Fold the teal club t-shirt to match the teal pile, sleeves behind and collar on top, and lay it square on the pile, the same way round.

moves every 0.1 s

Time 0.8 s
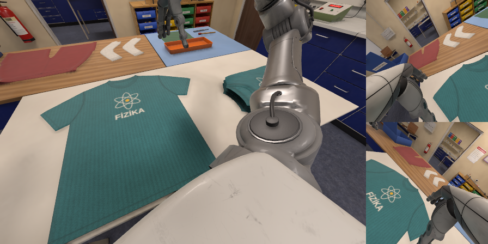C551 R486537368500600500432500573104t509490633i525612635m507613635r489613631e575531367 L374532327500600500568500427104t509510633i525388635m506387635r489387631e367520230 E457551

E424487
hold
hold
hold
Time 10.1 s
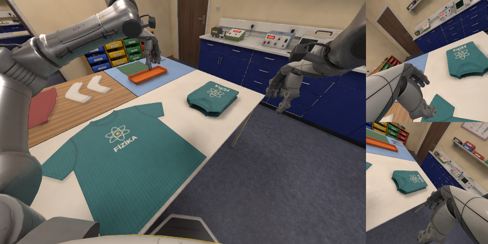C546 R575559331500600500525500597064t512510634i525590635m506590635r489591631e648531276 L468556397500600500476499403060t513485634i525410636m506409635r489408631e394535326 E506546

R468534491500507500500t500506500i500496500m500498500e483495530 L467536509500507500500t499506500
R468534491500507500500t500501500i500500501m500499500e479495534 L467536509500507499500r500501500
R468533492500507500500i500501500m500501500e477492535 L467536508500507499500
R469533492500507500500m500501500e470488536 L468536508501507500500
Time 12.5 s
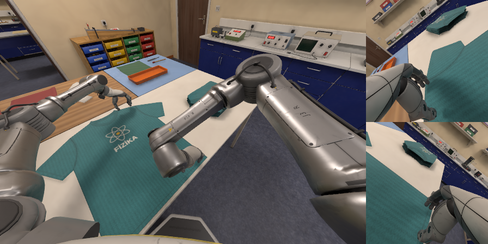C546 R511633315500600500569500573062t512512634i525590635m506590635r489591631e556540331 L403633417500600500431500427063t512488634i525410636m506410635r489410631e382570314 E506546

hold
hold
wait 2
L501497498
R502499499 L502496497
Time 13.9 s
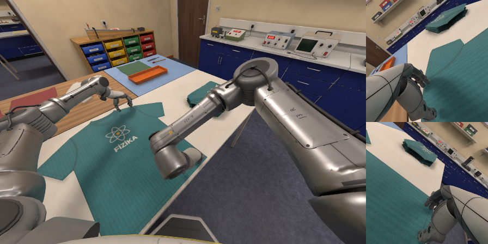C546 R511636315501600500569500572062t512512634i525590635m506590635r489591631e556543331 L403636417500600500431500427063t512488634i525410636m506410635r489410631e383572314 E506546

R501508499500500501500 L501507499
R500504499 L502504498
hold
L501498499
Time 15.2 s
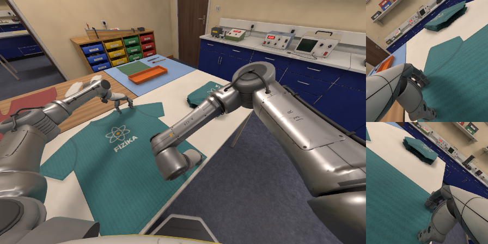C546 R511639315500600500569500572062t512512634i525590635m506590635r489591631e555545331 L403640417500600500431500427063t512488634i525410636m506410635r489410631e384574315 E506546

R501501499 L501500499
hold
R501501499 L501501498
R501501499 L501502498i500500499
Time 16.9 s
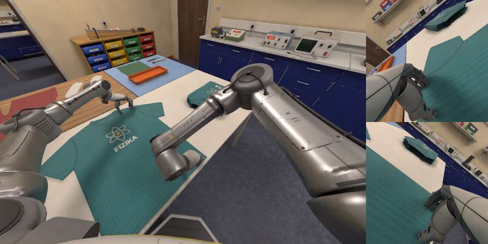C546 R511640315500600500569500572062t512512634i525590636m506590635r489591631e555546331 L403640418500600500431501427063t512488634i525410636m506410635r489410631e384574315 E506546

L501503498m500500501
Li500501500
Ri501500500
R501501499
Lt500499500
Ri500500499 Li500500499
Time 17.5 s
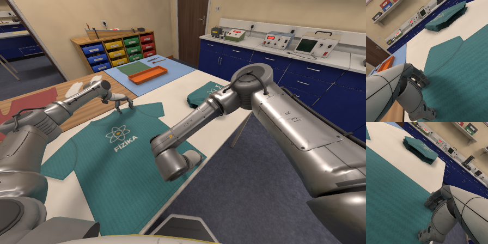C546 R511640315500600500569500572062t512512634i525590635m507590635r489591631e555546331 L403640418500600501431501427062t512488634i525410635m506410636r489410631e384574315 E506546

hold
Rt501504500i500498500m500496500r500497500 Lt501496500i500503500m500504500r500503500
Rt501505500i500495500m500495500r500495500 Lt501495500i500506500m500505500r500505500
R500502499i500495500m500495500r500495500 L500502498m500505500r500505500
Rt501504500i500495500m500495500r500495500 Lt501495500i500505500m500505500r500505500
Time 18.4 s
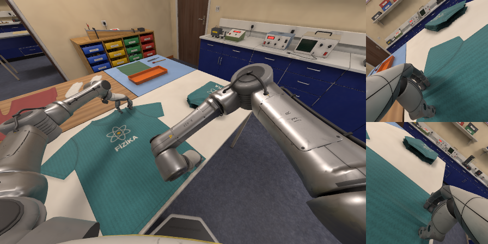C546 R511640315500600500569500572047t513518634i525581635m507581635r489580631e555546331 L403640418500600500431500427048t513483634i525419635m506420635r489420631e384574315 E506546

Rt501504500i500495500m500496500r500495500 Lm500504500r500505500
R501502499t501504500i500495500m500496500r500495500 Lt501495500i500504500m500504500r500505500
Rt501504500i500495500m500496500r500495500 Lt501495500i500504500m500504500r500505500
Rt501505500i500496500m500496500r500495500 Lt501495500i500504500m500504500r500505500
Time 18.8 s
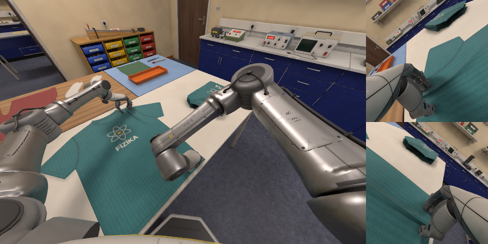C546 R511640315500600500569500572037t514522634i525575635m507575635r489573631e555546331 L403640418500600500431500427039t514479634i525424635m507426635r489427631e384574315 E506546

Rt501505500i500496500m500496500r500495500 Lt501495500i500504500m500504500r500505500
Rt501505500i500496500m500496500r500495500 Lt501495500i500504500m500504500r500505500
Rt501505500i500496500m500496500r500495500 Lt501495500i500504500m500504500r500505500
Rt501505500i500496500m500496500r500495500 Lt501495500i500504500m500504500r500505500
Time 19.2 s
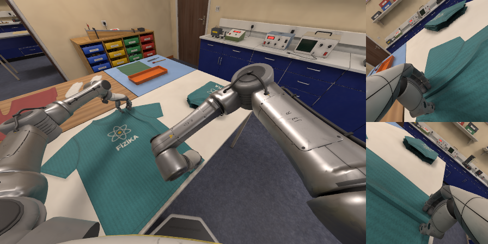C546 R511640315500600500569500572028t514526634i525571635m507570635r489567631e555546331 L403640418500600500431500427031t514476634i525428635m507430635r489434631e384574315 E506546

Rt501505500i500496500m500496500r500495500 Lt501494500i500504500m500504500r500505500
R501501500t501506500i500496500m500496500r500495500 Lt501494500i500504500m500504500r500505500
Rt501506500i500496500m500496500r500495500 Lt501494500i500504500m500504500r500505500
Rt501506500i500496500m500496500r500495500 Lt501493500i500504500m500504500r500505500
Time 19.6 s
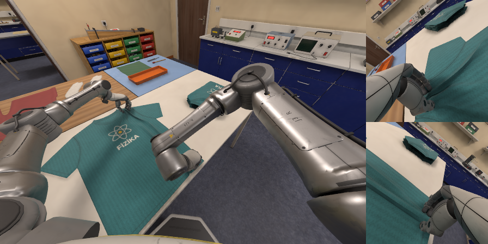C546 R511640315500600500569501572019t515531635i525566635m507565635r489560632e555546331 L403640418500600500431500427022t515472635i525433635m507435635r489440632e384574315 E506546

R500502499t501506500i500496500m500496500r500494500 Lt501493499i500504500m500504500r500506500
Rt501506500i500496500m500496500r500494500 Lt501493499i500504500m500504500r500506500
Rt501507499i500495500m500496500r500494500 Lt501493500i500504500m500505500r500506500
Rt501507499i500495500m500496500r500495500 Li500504500m500504500
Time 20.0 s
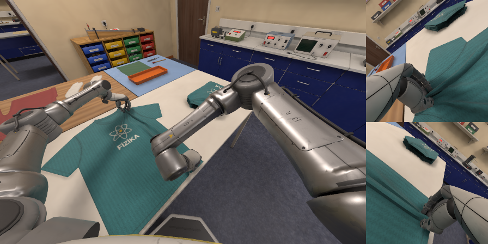C546 R511640315499600500569501572009t516535635i525560635m507561635r489553632e555546331 L403640418500600500431500427011t516466635i525438635m507440635r489447632e384574316 E506546

Rt501507499i500495500m500496500 Lt501495500i500504500m500505500
R501501500t501506500i500495500m500495500 Lt501493499i500504500m500505500
Rt500501500i500495500m500495500 Lt501497499i500504500m500505500
R501502500i500494499m500495500 Li500505500m500506499
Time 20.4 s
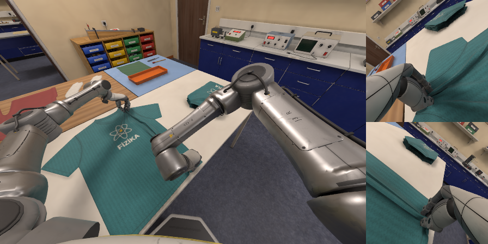C546 R511640315500600500569501572004t516536635i525555636m507557636r489551632e555546331 L403640418500600500431500427006t516465635i525442636m507444636r489448632e384574316 E506546

Rm500494500 Li500505500m500505499
Rt502513496i498495498m499497498 L500503498i500505499m500501499
Rt504531489i496487495m499494496 L500503498t501489497i499504498m499503498
Rt506546478i494479489m499489493 Lt503472490i496513494m499508496
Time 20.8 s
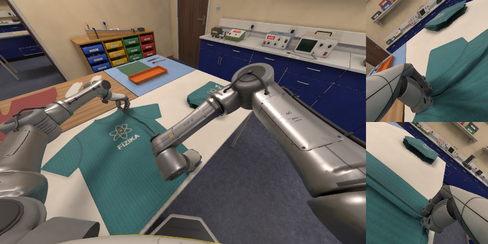C546 R511640315500600500569501572000t516538635i525553635m507556635r489551632e555546331 L403640418500600500431500427004t516465634i525446635m507445635r489448632e384574315 E506546

Rt507548474i493476487m499487493 Lt506458480i494520489m498514493
Rt507547474m498486492 Lt507454475i494524487m498515492
Rt507547474i493476487m497485492 Lt506454475m497515492
Rt507547474 Lt506454475
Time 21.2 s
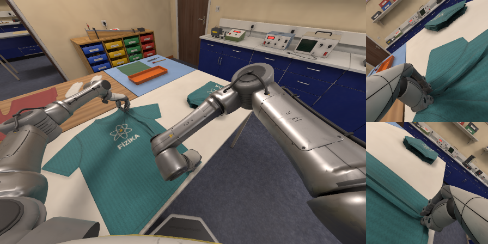C546 R511640315500600500569500572000t517539635i525553635m507556636r489551632e555546331 L403640418500600500431500427002t516463634i525446635m509445636r489448632e384574315 E506546

Rt507547474 Lt506454475i494525487m496516492
R501502499t507547473i492475486m496484492 Lt506455475m498517491
Rt507547473 Lt507454475
Rt507547473 Lt507454475i493526486m497517491
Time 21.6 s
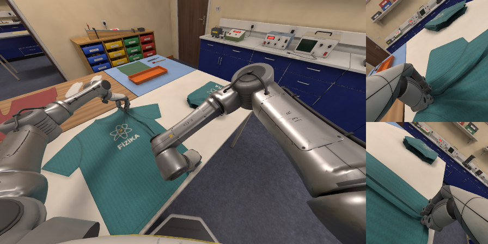C546 R511640315500600500569500572000t517540635i526553635m504554635r489551632e555546331 L403640418500600500431500427001t516463634i525446635m508445636r489448632e384574315 E506546

R501501499t507547473 Lt507453475
Rt507547473 Lt507453474
R501502500t507546473 Lt507453475
Rt507546473 Lt507453475
Rt507546473 L500502498t507453475
R501502499t507546473 Lt507453474
Rt507546473 L501503499t507453474
Rt507546473 Lt507453474
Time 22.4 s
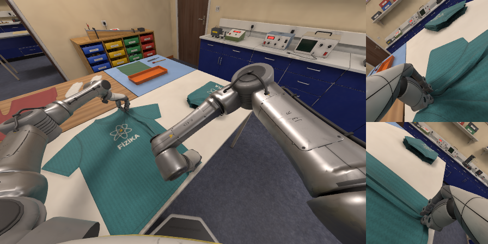C546 R511640315500600500569500572000t517540635i526553635m504554635r489551632e555546331 L403640418500600500431500427001t516463635i526446636m507445636r489448632e384574315 E506546

Rt507546473 Lt507453474
Rt507546473 L501502498t507453474
Rt507546473 Lt507453474
Rt507546473 Lt507453474
Rt507546473 Lt507453474
Rt507546473 Lt507453474
Rt507546473 Lt507453474
Rt507546473 Lt507453474
Rt507546473 Lt507453474
Rt507546473 Lt507453474
Rt507546473 Lt507453474
Rt507546473 Lt507453474
Rt507546473 Lt507453474
Rt507546473 Lt507453474
Rt507546473 Lt507453474
R501501500t507546473 L501500499t507453474
R501497499t507546473 L501497499t507453474
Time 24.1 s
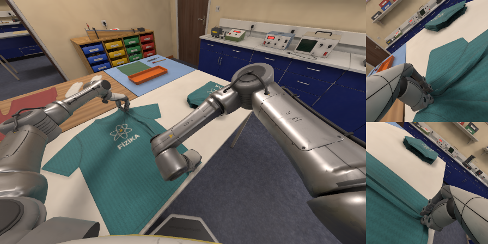C546 R511640315500600500569500572000t517540635i526553635m504554635r489551632e555546331 L403640418500600500431500427001t516463635i526446636m507445636r489448632e384574315 E506546

R501492499t507546473 L501492499t507453474
R501486499t507546473 L500485498t507453474
R501480499t507546474 L500478498t507453474
R501476498t507546474 L501475498t507453474
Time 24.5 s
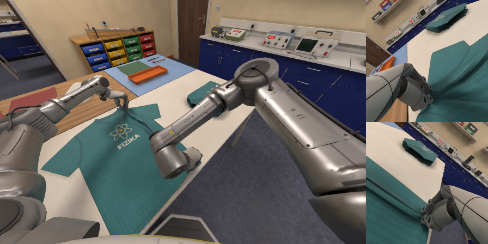C546 R511636315500600500569500572000t517541635i526553635m504554635r489551632e556542331 L403636417500600500431500427001t516463634i526446636m507445637r489448632e383571314 E506546

R501473499t507546474e502473498 L501472498t507453474
R501472500t507546474e496464495 L501470499t507453474
R501470499t507546474e501466495 L501468499t507453474
R501469499t507546474e505474495 L501468498t507453474
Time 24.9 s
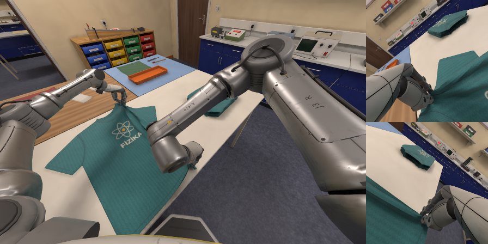C546 R511623315500600500569500572000t517541635i526554636m504554635r489551632e556529329 L403623417500600500431500427001t516463634i526446636m507445637r489448632e381566313 E506546

R501469499t507546474 L501468498t507453474
R501470499t507546473 L502468499t507453474
R501470499t507545473 L501469499t507453474
R501470499t507545473 L501469499500501499500t507453474
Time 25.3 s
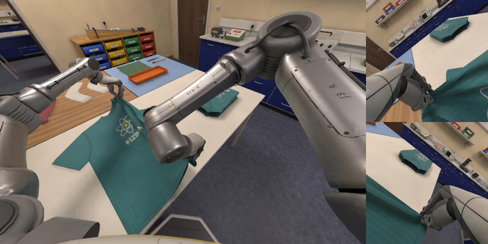C546 R511610315500600500569500572000t517541635i526554636m504554635r489551632e559519327 L403610417500600500431500427001t516463634i526446636m507445637r489448632e379560313 E506546

R501469499t507545474e507474491 L501469498t507453474
R501469499500500499500t507545474e502464486 L501468499500500500500t507453474
R501469499t507545474e504467486 L500468499t507453474
R501469499t507545474e508476489 L500468498t507453474
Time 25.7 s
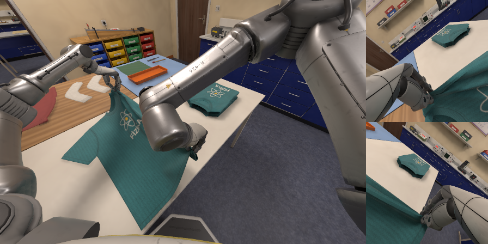C546 R511597315501600500569500572000t517541635i526554636m504554635r489551632e562505322 L403597417500600500431500428001t516463634i526446636m507445637r489448632e379554314 E506546

R501471499t507545474 L501470498t507453474
R501472499t507545474 L502471499t507453474
R501476499t507545474e505493495 L501474499t507453474e506486506
R501479499t507545474e507489494 L501477499t507453474
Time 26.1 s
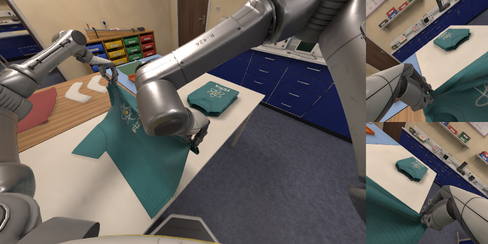C546 R511585315501600500569500572000t517541635i526554636m504554635r489551632e565498319 L403586417500600500431500428001t516463634i526446636m507445637r489448632e380549315 E506546

R501484499t507545474e506489493 L501482499t507453474
R501487499t507545474e505493495 L501487498t507453474
R501492499t507545474 L501491498t507453474
Rt507545474 Lt507453474
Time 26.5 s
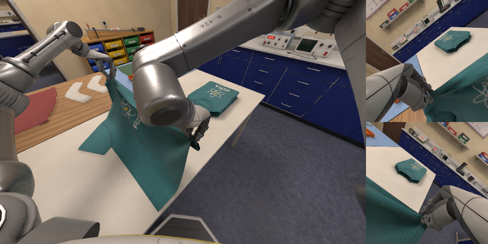C546 R511580315501600500569500572000t517541635i526554636m504554635r489551632e567495316 L403580417500600500431500428001t516463634i526446636m507445637r489448632e380546315 E506546

R501499499t507545474 Lt507453474
Rt507545474 L501499499t507453474
R501499498t507545474 Lt507453474
Rt507545474 Lt507453474
Rt507545474 Lt507453474
R501500498t507545474 Lt507453474
Rt507545474 Lt507453474
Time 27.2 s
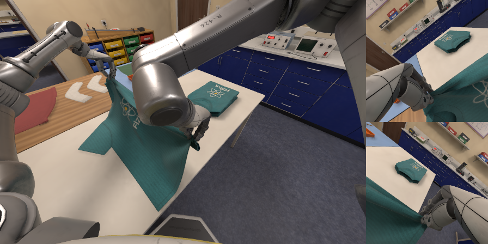C546 R511580315501600500569500572000t517541635i526554636m504554635r489551632e567494316 L403580417500600500431500428001t516463634i526446636m507445637r489448632e380546315 E506546

R502499498t507545474 Lt507453474
Rt507545474 Lt507453474
R501499498t507545474 Lt507453474
Rt507545474 Lt507453474
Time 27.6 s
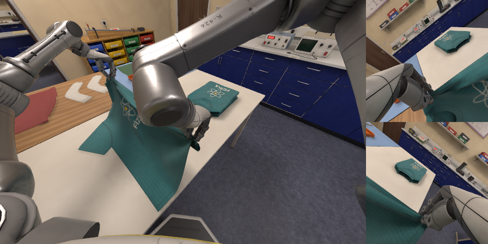C546 R511580315501600500569500572000t517541635i526554636m504554635r489551632e567494316 L403580417500600500431500428001t516463634i526446636m507445637r489448632e380546315 E506546

Rt507545474 Lt507453474
Rt507545474 Lt507453474
Rt507545474 Lt507453474
Rt507545474 Lt507453474
Rt507545474 Lt507453474
Rt507545474 Lt507453474
R502497499t507545474 L501496498t507453474
R502495500501499501500t507545474 L501493498t507453474
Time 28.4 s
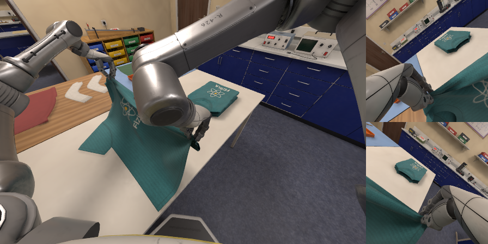C546 R511579315501600500569500572000t517541635i526554636m504554635r489551632e567494316 L403580417500600500431500428001t516463634i526446636m507445637r489448632e380546315 E506546

R504493500t507545474 L501491498500499501500t507453474
R505491501500499500500t507545474 L501489498t507453474
R507488503500499500500t507545474 L502487498500499500500t507453474
R508486504500498500500t507545474 L502486498501498500500t507453474
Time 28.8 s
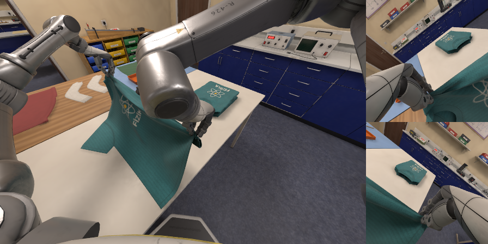C546 R513575316500600500568500574000t517541635i526554636m504554635r489551632e571493315 L403575417500600500432500426001t516463634i526446636m507445637r489448632e381544315 E506546

R510485505500498500500t507545474 L502484498t507453474
R511483506500498500500t507545474 L503482498500498500500t507453474
R513481509500497500500t507545474 L503480498500497500500t507453474
R516480511501496500500t507545474 L504479498500497500500t507453474
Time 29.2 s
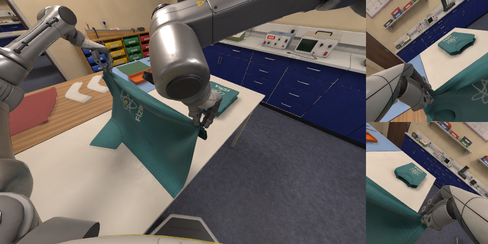C546 R518568320500600500564500576000t517541635i526554636m504554635r489551632e580490312 L404568417500600500435500424001t516463634i526446636m507445637r489448632e381541315 E506546

R518478512501496500500t507545474 L504477498500496500500t507453474
R520476513500496500500t507545474 L505476498500496500500t507453474
R522476515500496500500t507545474 L506475498500496500500t507453474
R523476517500496500500t507545474 L507475498500495501500t507453474
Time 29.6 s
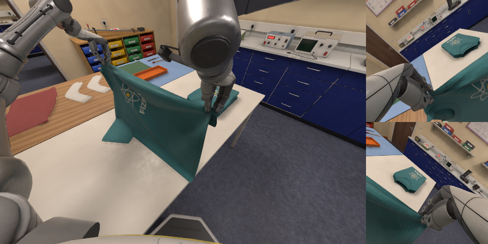C546 R526558327500600500560500580000t517541635i526554636m504554635r489551632e593488306 L406558417500600500440500420001t516462634i526446636m507445637r489448632e382537316 E506546

R523477518500495500500t507545474 L508475499500495501500t507453474
R524477518501495500500t507545474e529499484 L508476499500495500500t507453474e507487504
R525477518501495500500t507545474e528500483 L509476499500495500500t507453474
R525476519501495500500t507545474 L509475498501495500500t507453474
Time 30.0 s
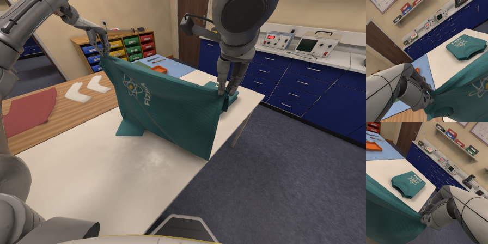C546 R536549335500600500553500584000t517541635i526554636m504554635r489551632e605488299 L409549417500600500446500416001t516462634i526446636m507445637r489448632e384532317 E506546

R525477520500495500500t507545474 L510477498500495500500t507453474
R526478521500495500500t507545474 L510477498500495500500t507453474
R526479522501495500500t507545474 L511477499500495500500t507453474
R527479522501495500500t507545474 L512478499500495500500t507453474
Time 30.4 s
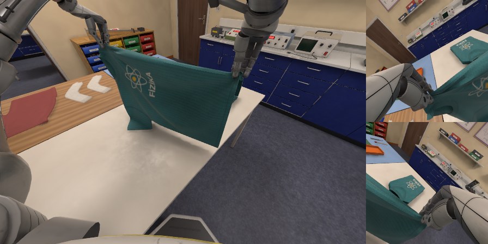C546 R545541344500600500548500588000t517541635i526554636m504554635r489551632e615490293 L412540417500600500452500412001t516462634i526446636m507445637r489448632e386528318 E506546

R527478523501495500500t507545474 L513478498500495501500t507453474
R527479523501495500500t507545474 L513478498500495501500t507453474
R526480524501495500500t507545474 L514479498500494500500t507453474
R526480525501494500500t507545474 L515479498501494500500t507453474
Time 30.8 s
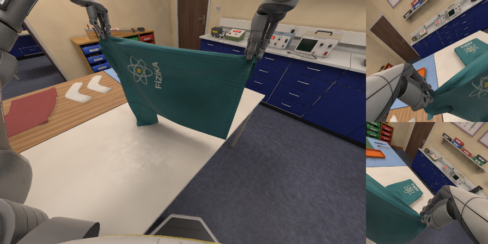C546 R557531356500600500540500592000t517542635i526554636m504554635r489551632e621492289 L418531417500600500460500408001t516462634i526446636m507445637r489448632e390523320 E506546

R527480526500494500500t507545474 L516480498501495500500t507453474
R527480526501495500500t507545474 L516479498500495500500t507453474
R527481526501495500500t507545474e503503499 L516480498500494500500t507453474
R527482527501494500500t507545474 L517481498500494500500t507453474
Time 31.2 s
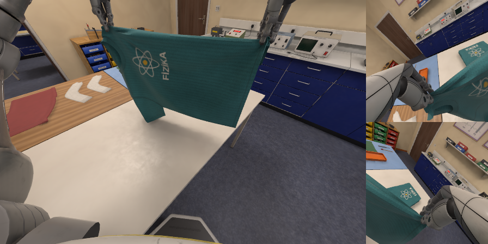C546 R568523368500600499532501595000t517542635i526554636m504554635r489551632e624494288 L425522417500600500468500405000t516462634i526446636m507445637r489448632e394519321 E506546

R527483527501494500500t507545474 L517482498500494500500t507453474e516487507
R527483528501494500500t507545474 L518482498500494501500t507454474e516487505
R527484528501494500500t507545474 L519482498500495501500t507454474m498518490
R526484528501495500500t506545474 L519484498500495500500t507454474
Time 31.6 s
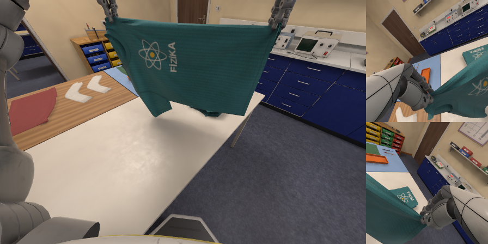C546 R580516380500600499524501597000t517542635i526554636m504554635r489551632e623496290 L432516417500600500475500403000t516462634i526446636m507445637r489448632e399514323 E506546

R524486527501495500500t506545474 L518486498500494500500t507454474
R522487526501495500500t506545474 L517487498500494500500t507454474
R520489524501495500500t506545474 L516488499500495500500t507454474
R518490521501496500500t506545474 L515489499500496500500t507454474
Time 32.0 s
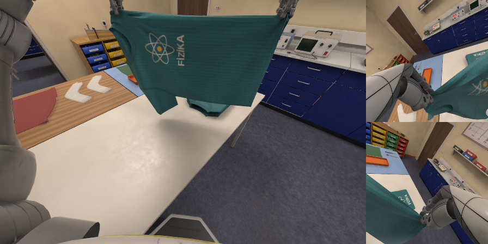C546 R588511390499600499517501599000t517542635i526554636m504554635r489551632e619497295 L439511417500600500483500402000t516462634i526446636m507445637r489448632e405511325 E506546

R516492519501496500500t506545474 L513491498500496500500t507454474
R514493517501497499500t506545474 L512493497501497500500t507454474
R512495514501497499500t506545474 L510494498501497500500t507454474
R510495511t506545474 L509496498500498500500t507454474
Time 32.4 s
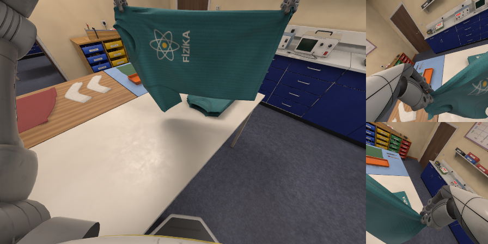C546 R595508399499600499511501599000t517542635i526554636m504554635r489551632e614498300 L444508417500600500488500401000t516462634i526446636m507445637r489448632e409509326 E506546

R508497508501498500500t506545474 L508497498500498500500t507454474
R506498505t506545474 L506497498t507454474
R503499502t506545474e494506509 Lt507454474
Rt506545474 Lt507454474
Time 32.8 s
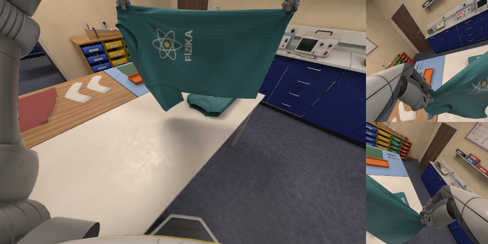C546 R597508401499600500510500599000t517542635i526554636m504554635r489551632e612499302 L447508417500600500490500401000t516462634i526446636m507445637r489448632e411508326 E506546

Rt506545474 L499499498t507454474
Rt506545474 Lt507454474
Rt506545474 Lt507454474
Rt506545474 Lt507454474
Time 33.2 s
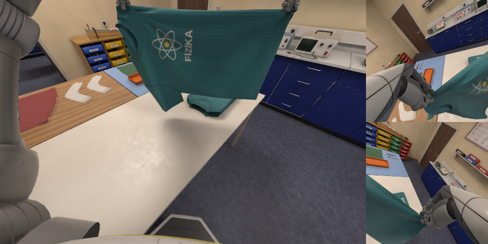C546 R597508401499600500510500599000t517542635i526554636m504554635r489551632e612499302 L447508417500600500490500401000t516462634i526446636m507445637r489448632e411508326 E506546

R499499498t506545474 Lt507454474
Rt506545474 L499500498t507454474
Rt506545474 L498500497t507454474
Rt506545474 Lt507454474
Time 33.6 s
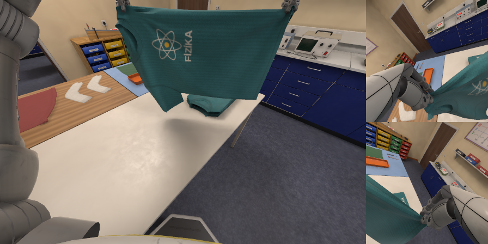C546 R597508401499600500510500599000t517542635i526554636m504554635r489551632e612499302 L446508416500600500489500401000t516462634i526446636m507445637r489448632e410508326 E506546

Rt506545474 Lt507454474
Rt506545474 Lt507454474
Rt506545474 L500499499t507454474
Rt506545474 Lt507454474
Rt506545474 Lt507454474 B500498503
